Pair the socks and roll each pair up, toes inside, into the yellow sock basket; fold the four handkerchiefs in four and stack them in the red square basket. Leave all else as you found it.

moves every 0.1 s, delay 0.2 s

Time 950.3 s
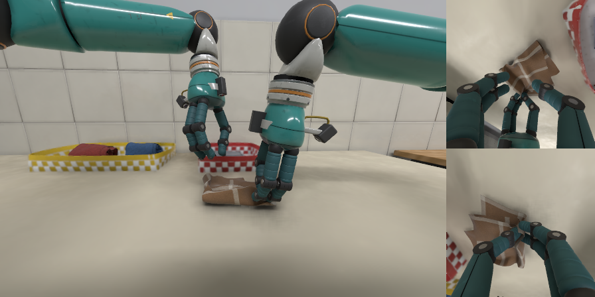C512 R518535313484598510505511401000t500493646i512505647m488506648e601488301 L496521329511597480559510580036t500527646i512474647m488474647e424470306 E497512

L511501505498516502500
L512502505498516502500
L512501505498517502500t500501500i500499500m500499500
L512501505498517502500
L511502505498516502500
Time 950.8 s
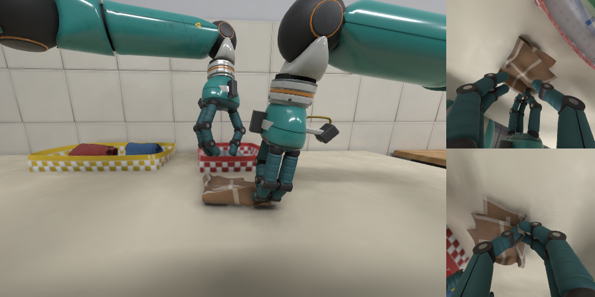C512 R518535314484598513505514401000t500493646i512505647m488506648e601488301 L501521332502597474579514559037t500527646i512473647m488473647e437470308 E497512

L511501505498516502500e528492498
L512501504498516502500t500501500i500499500e530488497
L512502504498517502500
L512503503498516502500
L512505501499511501500
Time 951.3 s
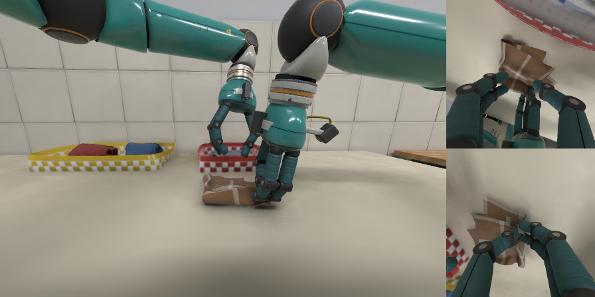C512 R518535314484598513505514401000t500493646i512505647m488506648e601488301 L507522335490595471593519531039t500528646i512473647m488473647e453467308 E497512

L512506498500506501500
L512507496500504501500
L513507495500504501500
L513508495500504501500
L513508495500504501500
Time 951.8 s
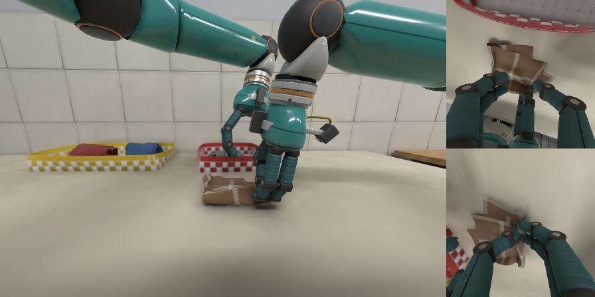C512 R518535314484598513505514401000t500493646i512505647m488506648e602488301 L513524334482594471597522513040t500529646i512472647m488473647e465468305 E497512

L512509495500504501500
L511508495500504501500
L507505497
hold
hold
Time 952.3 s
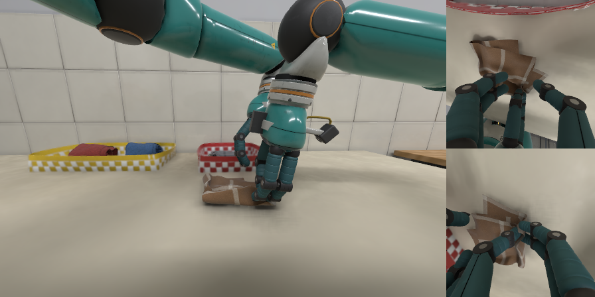C512 R518535314484598513505514401000t500493646i512505647m488506648e601488301 L519529332478594473597524505040t500529646i512472647m488473647e473470303 E497512

hold
L502503498
L504506497
L504509496
L504509495
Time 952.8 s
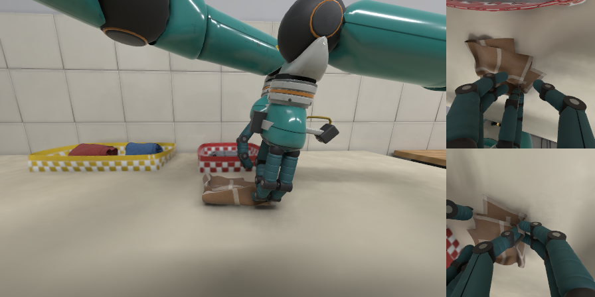C512 R518535314484598513505514401000t500493646i512505647m488506648e602488301 L521530331478594473597524505040t500529646i512472647m488473647e474471302 E497512

L504509495
L504507496
L502504498
L501502500
hold
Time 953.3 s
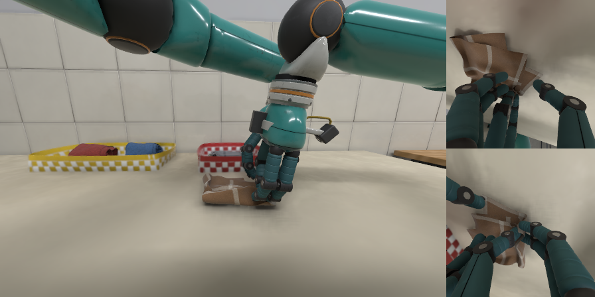C512 R518535314484598513505514401000t500493646i512505647m488506648e602488301 L523534329478594473597524505040t500529646i512472647m488473647e475473302 E497512

L500500500
hold
L500501500
L500503500
L500505500
L500504500
L500504500
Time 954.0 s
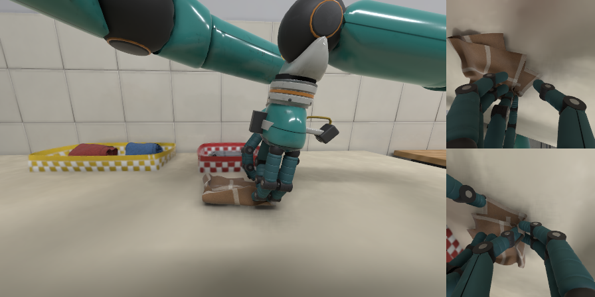C512 R518535314484598513505514401000t500493646i512505647m488506648e602488301 L523535329478594473597524505040t500529646i512472647m488473647e476474302 E497512

L500504500
L500504500
L500504500
hold
L500500500
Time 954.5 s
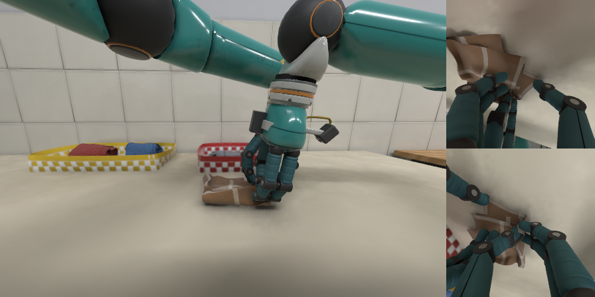C512 R518535314484598513505514401000t500493646i512505647m488506648e602488301 L523537329478594473597524505040t500529646i512472647m488473647e476475301 E497512

hold
Lt500501500
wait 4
L500501499
hold
L499502500
L499502501
L498502503t500502501
L498502505
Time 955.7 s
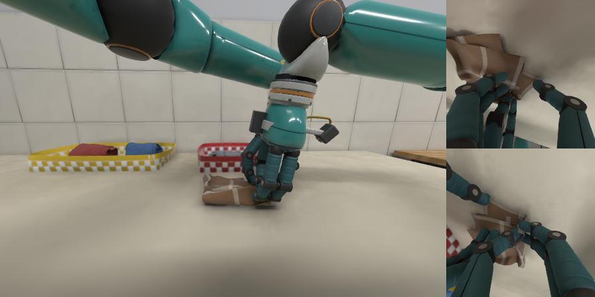C512 R518535314484598513505514401000t500493646i512505647m488506648e602488301 L523537329478594473597524505039t500529645i512472647m488473647e476475302 E497512

L498502506
L497503506
L497503506
L497503506501500501500
L497503506
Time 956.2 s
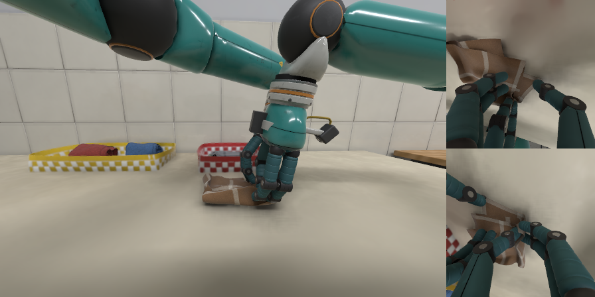C512 R518535314484598513505514401000t500493646i512505647m488506648e602488301 L522537331478594473597524505039t500528645i512472647m488473647e477475301 E497512

L497503507t500503501
L497503507
L497502506
L496502506
L495503506
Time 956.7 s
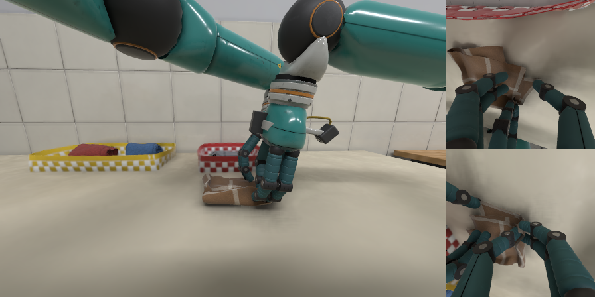C512 R518535314484598513505514401000t500493646i512505647m488506648e602488301 L521537333478594473597524505039t500528645i512472647m488473647e478475300 E497512

L495503506t500503501
L495502506
L495502506
L495503506
L495503506
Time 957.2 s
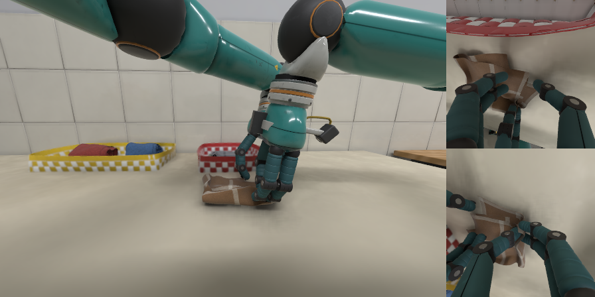C512 R518535314484598513505514401000t500493646i512505647m488506648e602488301 L520537336478594473597524505040t500529646i512472647m488473647e480476300 E497512

L496502505
Lt500502500
L498502501
hold
hold
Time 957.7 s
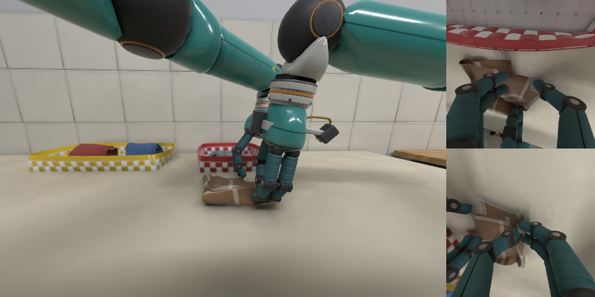C512 R518535314484598513505514401000t500493646i512505647m488506648e602488301 L518537338478594473597524505040t500530646i512472647m488473647e481476299 E497512

L500499498
L501496495
L502495492t500499500
L502496491
L502498489
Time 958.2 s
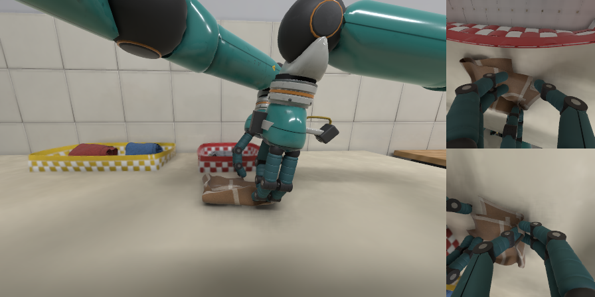C512 R518535314484598513505514401000t500493646i512505647m488506648e601488301 L518536337478594473597524505042t500531646i512472647m488473647e479475300 E497512

L502499488t500499500
L502500488
L501501490
L501503492
L501505495
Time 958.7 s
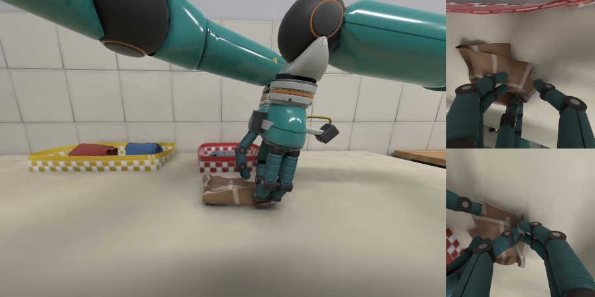C512 R518535314484598513505514401000t500493646i512505647m488506648e602488301 L520535331477594474597525505040t500530646i512472647m488473647e473474303 E497512

hold
L500501499
hold
hold
L500501500
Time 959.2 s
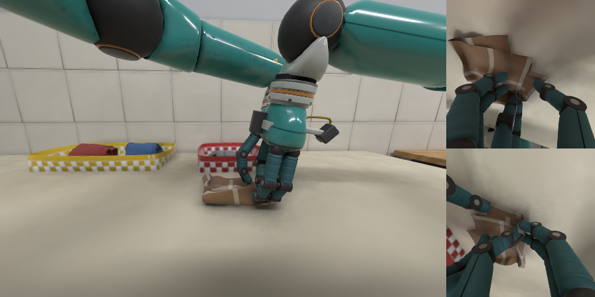C512 R518535314484598513505514401000t500493646i512505647m488506648e602488301 L520537329478594474597525505040t500529646i512472647m488473647e472475303 E497512

L500502500
L499503499
L499503499
L499504499
L499504499
hold
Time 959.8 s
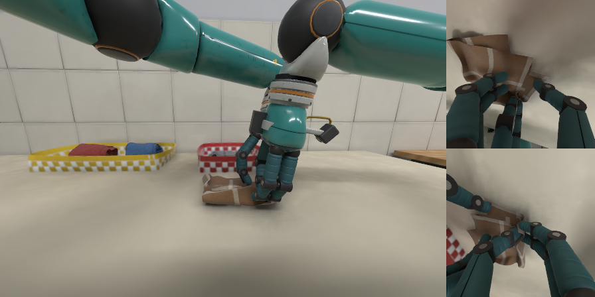C512 R518535314484598513505514401000t500493646i512505647m488506648e602488301 L520537329478594474597524505040t500529645i512472647m488473647e471475303 E497512

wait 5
Lt500502501
hold
hold
R500500500 L499503499
R500500499
R499500498
R499500497
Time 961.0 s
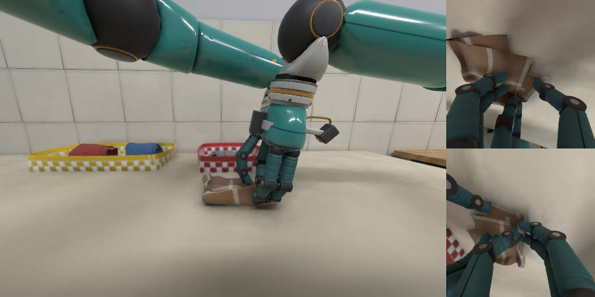C512 R518535313484598513505514401000t500493646i512505647m488506648e602488301 L520537329479594474597524505039t500528645i512472647m488473647e471475304 E497512

R499500497 Lt500503501
R499500496
R499500496
R499500496
R498500496
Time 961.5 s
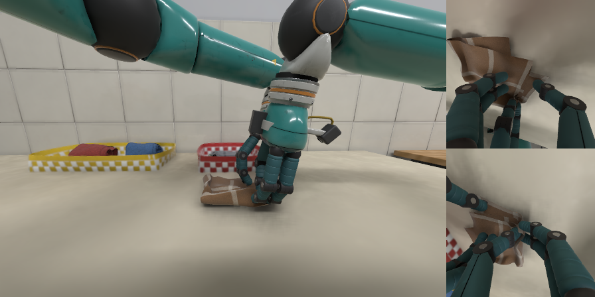C512 R518535312484598513505514401000t500493646i512505647m488506648e601488301 L520537329478594474597524505039t500528645i512472647m488473647e471475304 E497512

R498500496
R499500496
R499500496
R498500495
R498500495 Lt500504501
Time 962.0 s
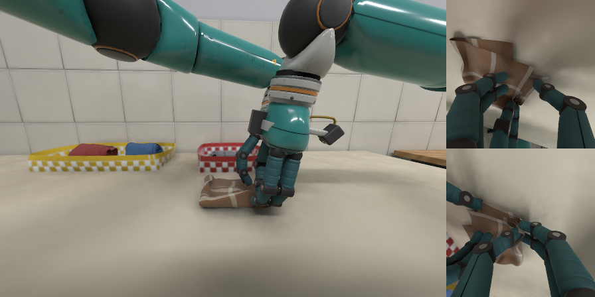C512 R517535310484598513505514401000t500493646i512505647m488506648e601488302 L520537329478594474597524505039t500529645i512472647m488473647e471475304 E497512

R499500496
R499500497
R499500497
R499500498
hold
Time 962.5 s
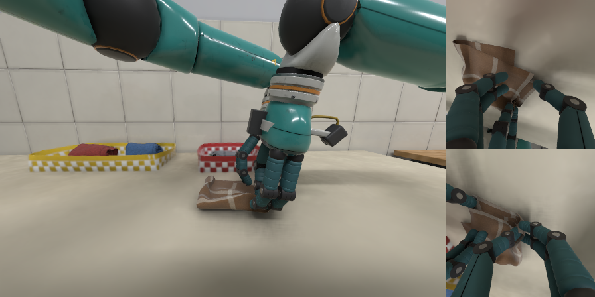C512 R516535307484598513505514401000t500493646i512505647m488506648e600489302 L520537329478594474597524505040t500529645i512472647m488473647e471475304 E497512

R500500499
hold
hold
hold
hold
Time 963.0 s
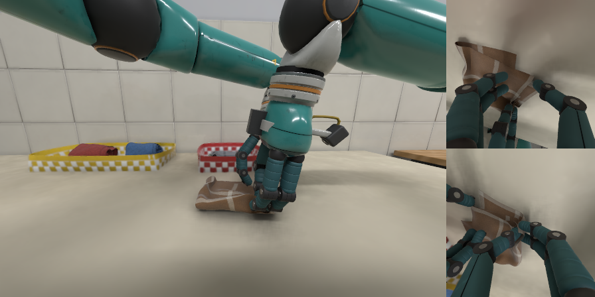C512 R516535307484598513505514401000t500493646i512505647m488506648e599489302 L520537329478594474597524505040t500529645i512472647m488473647e471475304 E497512

hold
Rm500488494 L499496500
Rt500510495i500493497m500492496 L498489500
R500499501t500496498i500506499m500505498 L496484500t500501501
Rt500498499i500504500m500503499 L494483501t500498500m500499500
R500499500t500488500i500512500m500512500 L491484503500499498500t500498499
R500499500t500494501i500506501m500506501 L489485503500498496500i500499500m500498500
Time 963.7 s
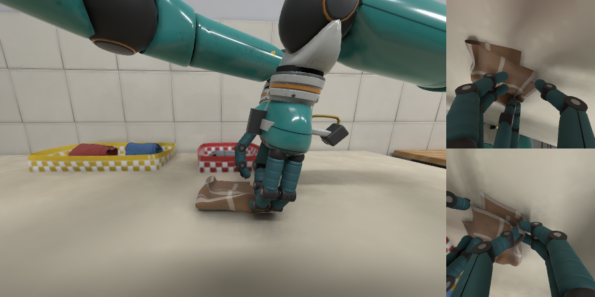C512 R516534307484598513505514401000t500492645i512507646m488507646e599489302 L519532329478594474597524505043t500532647i512472647m488473647e470473304 E497512

R500499500t500488500i500512500m500512500 L485486504500497495500m500499500
R500499500t500485500i500515500m500515500 L483487505499497495500m500499500
R500498499i500514500m500514500 L482487505499497495500i500499500
R500497499 L482487505500497495500t500501500i500499500m500499500
R500497499499500500500 L481487504500497495500
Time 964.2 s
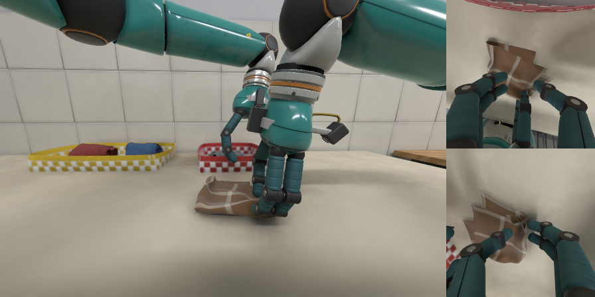C512 R516534307484598513505514401030t500475645i512523647m488523647e600488302 L512525331486595473598517509042t500530645i512471647m488471647e458469307 E497512

R500496500 L479488504500496495500t500501500i500499500m500499500
R500494500498500500500 L478489503499492496500t500501500i500499500m500499500
R500493500498500500500 L476490503499488496500t500502500i500498500m500498500
R501493500497500500500 L475491502498487497500
R501493500497500500500 L475490502498486497500
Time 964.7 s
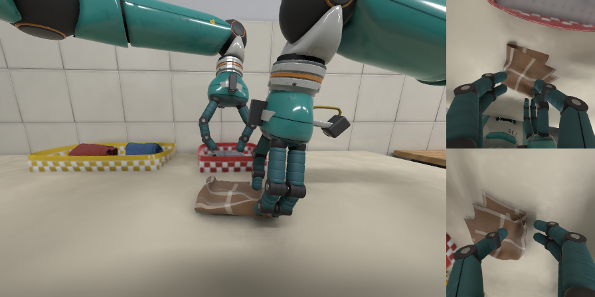C512 R516531306484598511505511401042t500470645i512529647m488529647e599487302 L501518333497596472598508519044t500531645i512470647m488470647e442466308 E497512

R501493500497500500500 L475491501498486497500i500499500m500499500
R500492500497500500500 L474491501499486497500t500501500i500499500m500499500
R500493500497500500500 L474491501499486497500
R500493500498500499500 L474491501498486497500t500502500i500498500m500498500
R501494500498500499500 L475492501498486497500
